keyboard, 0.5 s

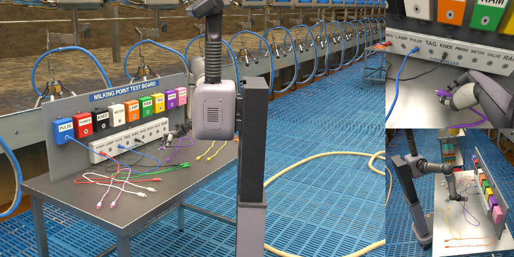R -158 681 1862, -47 78 -41, -65 0 76, 4, tips 13 26 104, 13 48 106, 5 37 55, -8 34 49. Base. Camera 1530, 0 30 95, 100 0 0

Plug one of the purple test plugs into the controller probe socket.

> a2 r17 w3 k1 e6 l1 x4 middle 0 1 -2 ring 0 1 -1
